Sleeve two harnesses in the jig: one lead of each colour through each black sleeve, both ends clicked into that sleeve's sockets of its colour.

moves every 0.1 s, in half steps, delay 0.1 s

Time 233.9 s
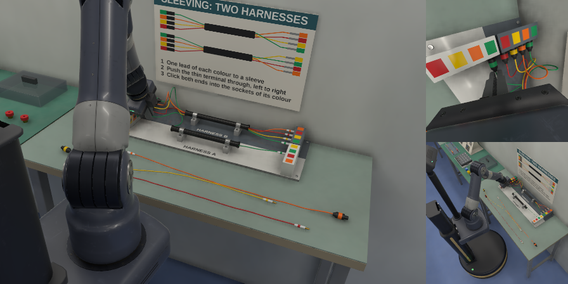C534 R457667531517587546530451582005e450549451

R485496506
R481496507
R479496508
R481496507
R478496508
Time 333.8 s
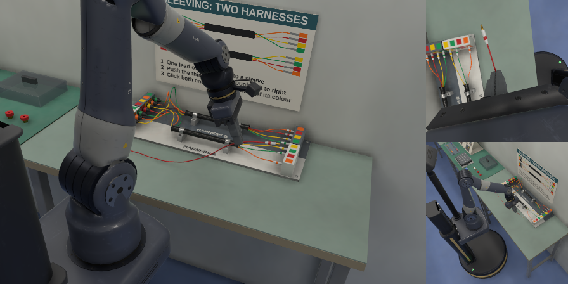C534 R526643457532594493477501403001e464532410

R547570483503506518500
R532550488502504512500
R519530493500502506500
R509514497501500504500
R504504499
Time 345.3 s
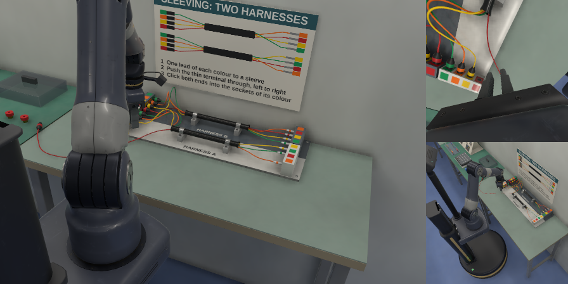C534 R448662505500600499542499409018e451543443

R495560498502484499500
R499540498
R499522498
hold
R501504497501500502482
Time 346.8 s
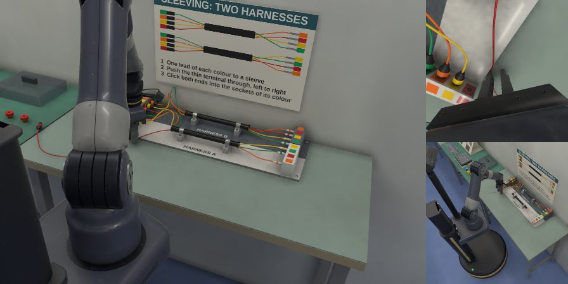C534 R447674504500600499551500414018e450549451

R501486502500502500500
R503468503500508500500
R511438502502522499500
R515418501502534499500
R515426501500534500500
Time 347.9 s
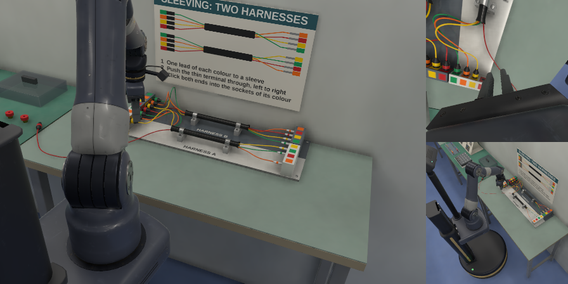C534 R451655505500600500526500403018e452541440

R490522497498480501500
R486542497500470500500
R486560497503464501500
R490566497501472502500
R494558496500484500500
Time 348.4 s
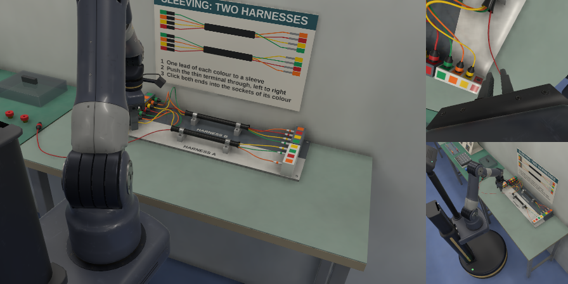C534 R448663505500600499545499411018e451545446

R497540497500492500500
R499522498
hold
R502502499500500500482
hold
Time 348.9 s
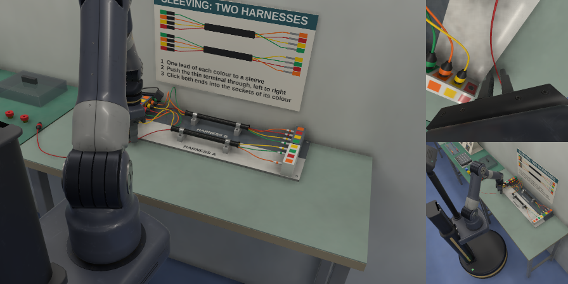C534 R447673505499600499552499415018e450549451

hold
R503500497
hold
hold
R499496496502502499512
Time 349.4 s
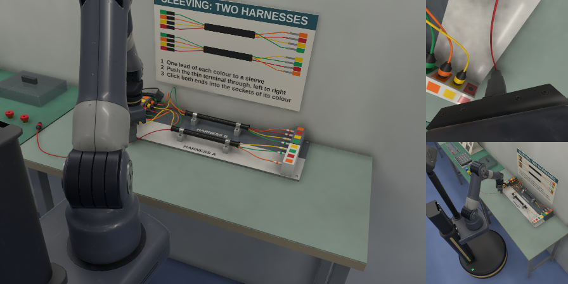C534 R447673505499600498552499415000e450549452

R496494495
R493494494
R493496494
R496502495
R499508498
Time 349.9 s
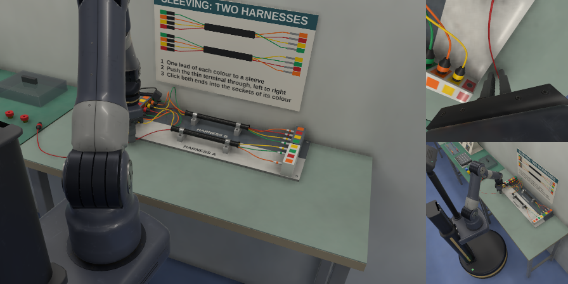C534 R446673504500600499552499414012e449548451

R502510499
R502510499502500499500
hold
hold
R499502498500500500488
hold
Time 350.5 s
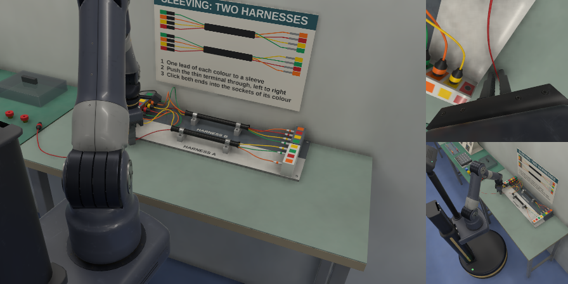C534 R446675504500600500551500414012e449549452

hold
hold
hold
hold
R499488503501506502500
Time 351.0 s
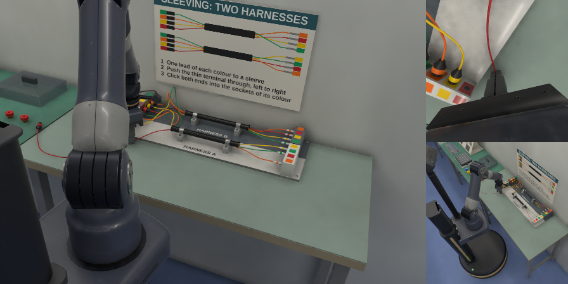C534 R446675503500600499552499414001e449549452

R498476507499514503500
R499460515498526505500
R502454523498536507500
R516464526498536507500
R531478525498530505500
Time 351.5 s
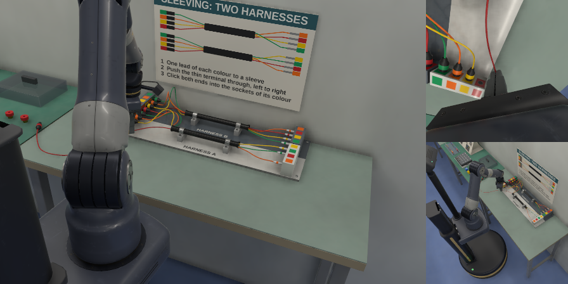C534 R446666508496600498532500405000e450547449

R548492520499520503500
R561500516500512500500
R568502511500514500500
R569502506500518500500
R568502505500524500500
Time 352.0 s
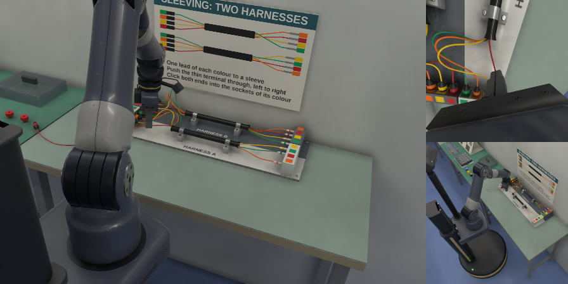C534 R460665513494600498514499401000e457549452

R561502503500528500500
R545500500500526500500
R527500498502518499518
R514500497
R506498498
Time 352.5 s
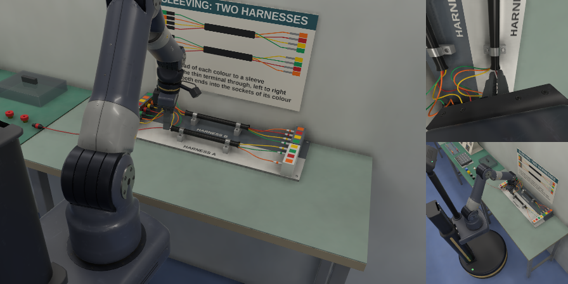C534 R473666513494600500493499400010e464550452

hold
R499496498
R499488496
R493478492
R473466480499496498500
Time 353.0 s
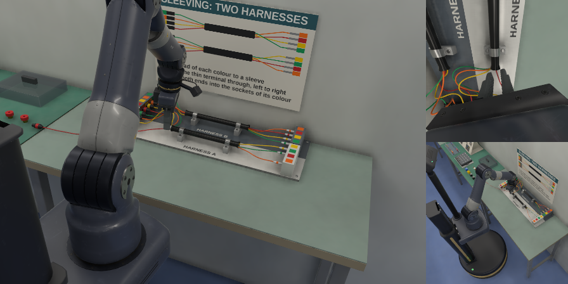C534 R473664513494600500493500400019e464549451

R450460468499488498500
R425462466500472496500
R412470469500460494500
R424480479500462494500
R451488488500472496500
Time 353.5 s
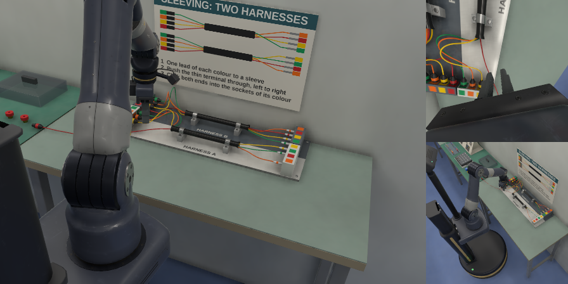C534 R455655506498600499516500401019e455542442

R478494493500484500500
hold
R500500500500500500500
hold
hold
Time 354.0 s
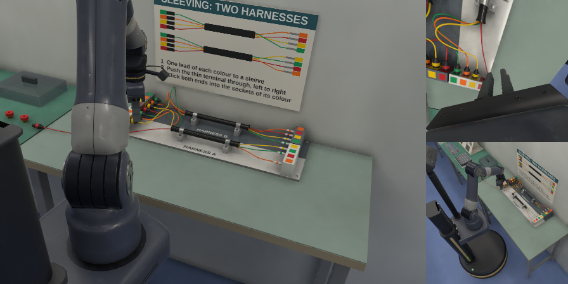C534 R451655505500600499526499403019e452541440

R506508511500508500496
R509522524500516500500
R513544534500522500500
R512560538501526502500
R510562526501518502500
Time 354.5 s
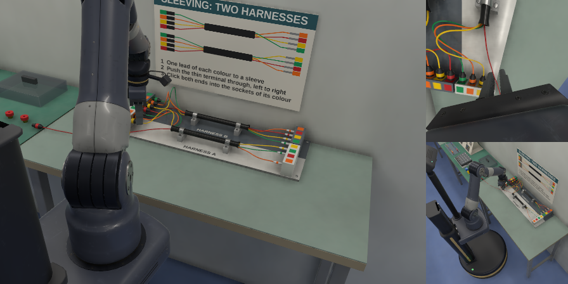C534 R452662511500600499513499401015e453545447

R507554512500508500500
R503538503502504499500
R500522500
R499508498
hold
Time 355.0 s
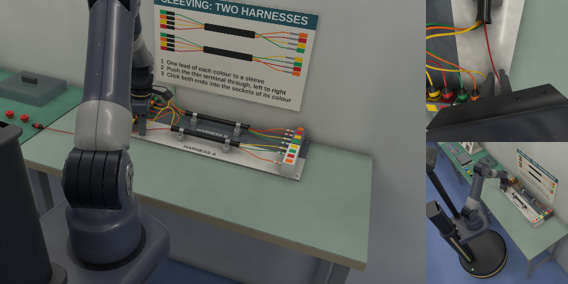C534 R453673514500600500506500400014e453552456

hold
R501500497500500500486
hold
hold
hold
hold
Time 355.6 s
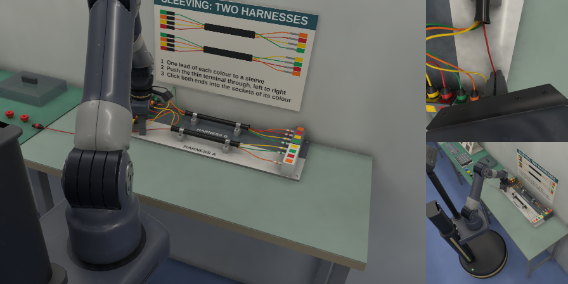C534 R453673514500600500506500400001e453552456

hold
R501490497501496502500
R502480495499492503500
R511470489500486504500
R520468490500484506500
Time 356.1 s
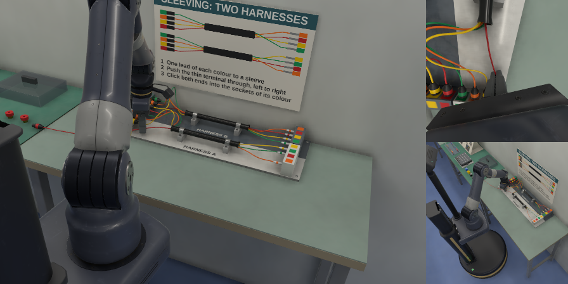C534 R454670513498600499510499401001e454551455

R534478494498492507500
R547490500500504504500
R555498503499514503500
R553500504500518500500
R541500502500518500500
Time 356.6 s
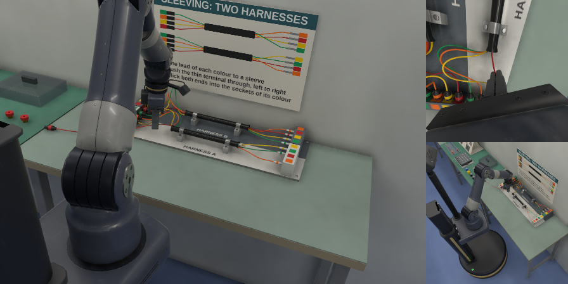C534 R465667513494600498509499400001e460550452

R525500499500514500500
R513500500
hold
hold
hold
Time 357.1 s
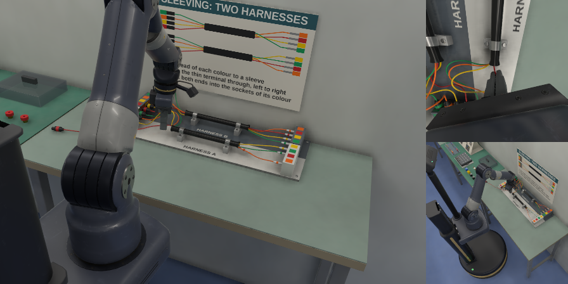C534 R470667514494600499501499400001e463550453

hold
hold
hold
hold
R504498499500502500500
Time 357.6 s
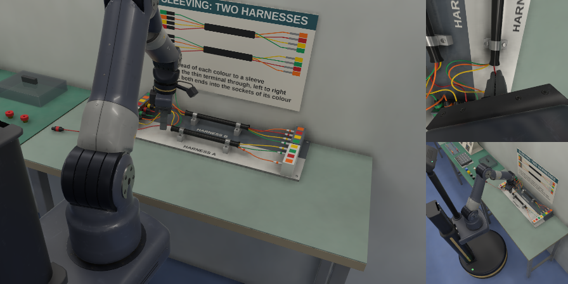C534 R469667514494600499501499400001e463550453

R506498498
R506498498500504500500
R504498499502504499518
hold
R501498497
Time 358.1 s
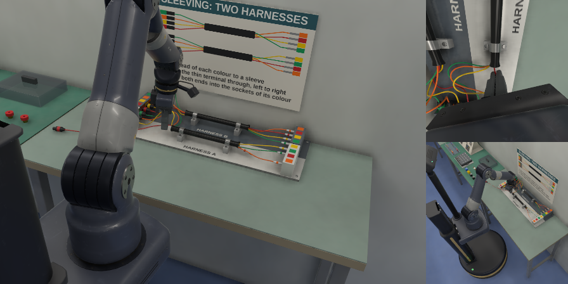C534 R470667514494600500498499400006e463550453

hold
R501498497
R500490496
R502478493
R507462485500502500500
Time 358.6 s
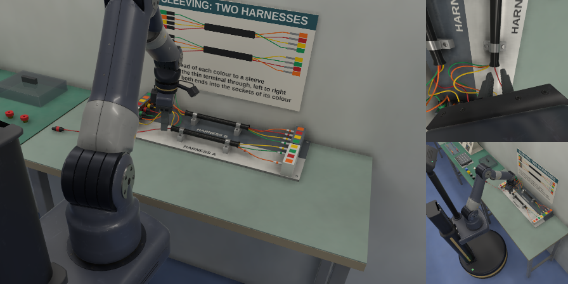C534 R471665513494600500498500400019e463550452

R521450475500504500491
R552452468499508498500
R582460463499512498500
R599476463499516498500
R614488462497518497500
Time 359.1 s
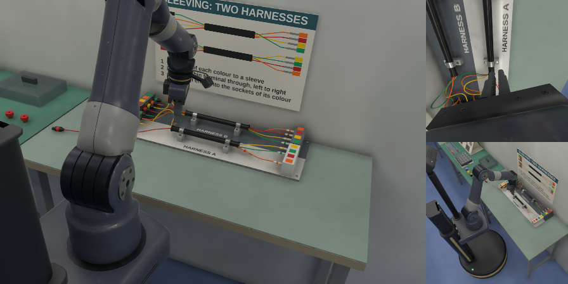C534 R484654506495600500491500400009e466544443

R619498464499518496500
R621504464499518496500
R612508463499516496500
R606512465499516496500
R598512470500514496500
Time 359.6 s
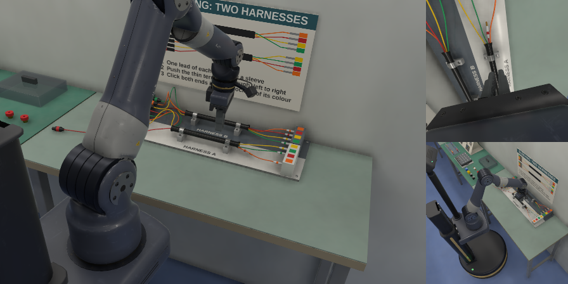C534 R515655496497600499475499403009e479545439

R582512474499512498500
R561510480499510498500
R540506487
R517502494501502497500
R505500496
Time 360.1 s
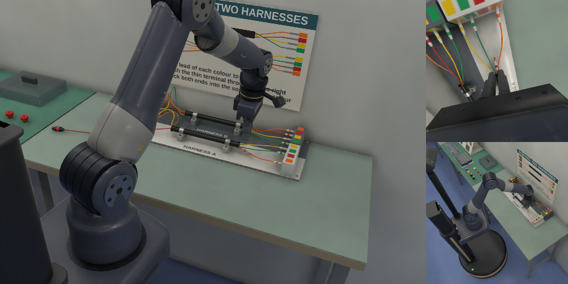C534 R533658491499600499466499406009e489549439

hold
hold
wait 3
R497498499
hold
hold
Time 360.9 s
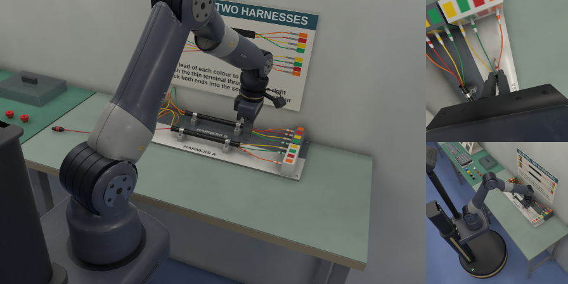C534 R532658491499600500466499406009e489549439

hold
R500506500503504509500
R500516500508508521500
R502530499510510528500
R502540499513510529500
R502544499510506520500
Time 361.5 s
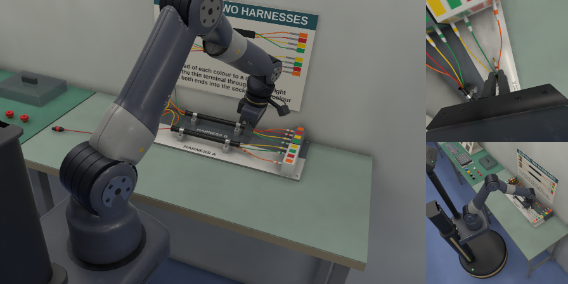C534 R532661491486599505461499408009e494552440

R499542498503502509500
R499530498
R500516500
R497506499
hold
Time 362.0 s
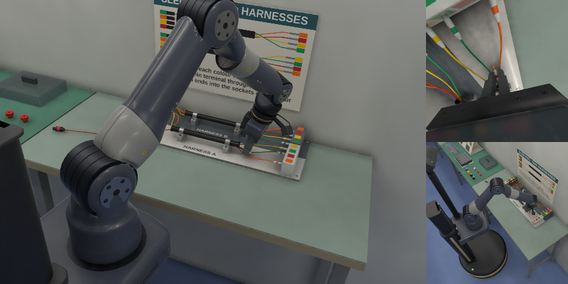C534 R533671492477597509459499409009e500558442

hold
R498500501500500500491
hold
hold
hold
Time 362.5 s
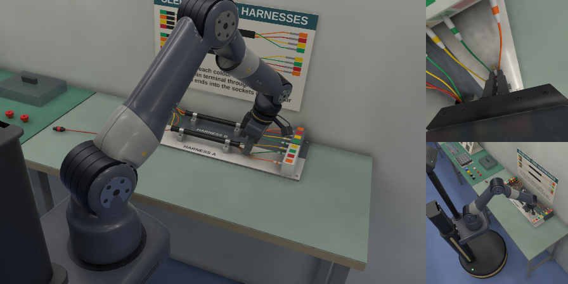C534 R533671492477597509459499409006e500558442

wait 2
R503494497
R511486494
R518472491
R524462489499500498500
R529458485498498494500
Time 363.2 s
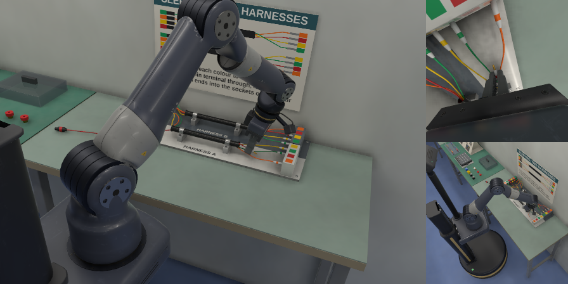C534 R535668491477597509459499409005e501557441

R534464481495496487500
R545484472491492476500
R554504467488490468500
R549522471488492474500
R537528480492496484500
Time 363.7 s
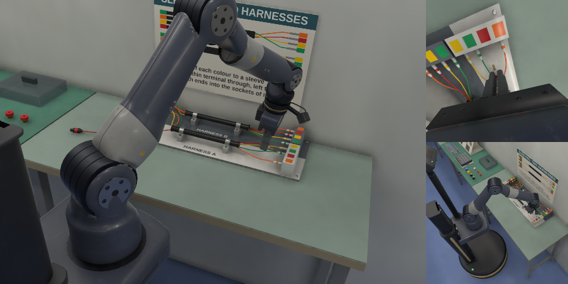C534 R546662485493600502464499407005e499554437

R523526487497498493500
R511514494
R503506497
hold
hold
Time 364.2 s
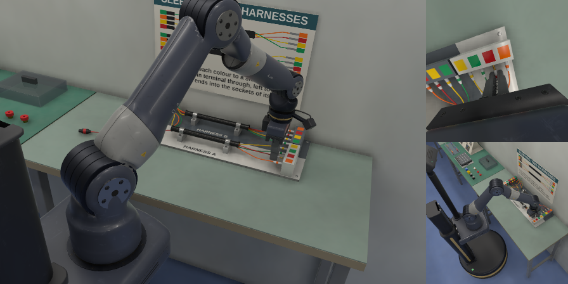C534 R552667482500600499466499406005e502557439

hold
R499500498499500498500
R500500500498500494500
R502500499497500493500
R505500496499500492500
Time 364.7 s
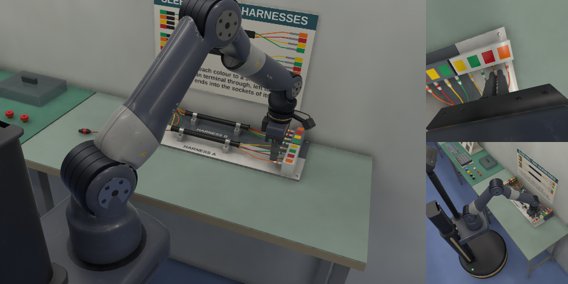C534 R552668482502600498466499406005e501557439

R507500495
R509498495
R511498494
R512498493
R514498493
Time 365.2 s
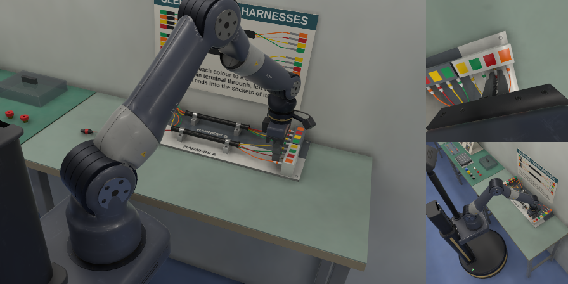C534 R554668481505600498466499406005e501557439

R514498493499502498500
R516498492
R520498490
R518498491
R501500497500500500500
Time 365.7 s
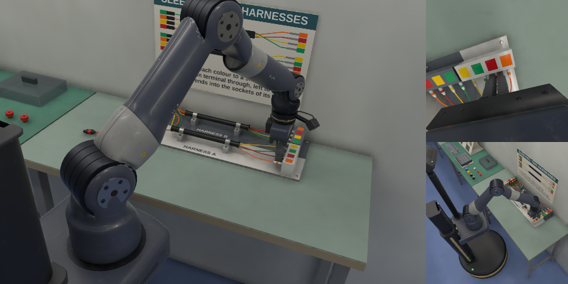C534 R556668481504600498465499406005e503557438

R501500497499500498500
hold
hold
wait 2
R499500498
R497500499500500500510
